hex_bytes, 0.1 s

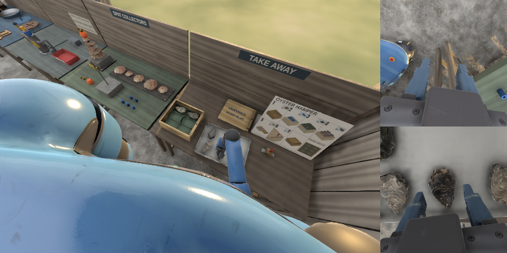R 213 817 254, 0 100 0, 95 0 -31, 64. L -575 743 355, 0 100 4, -16 -4 99, 45. Base. Camera 878, 0 89 46, 100 0 0

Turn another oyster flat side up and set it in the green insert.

83C7EB82C7FF7FF7AB51B80080080080080080084B800800800
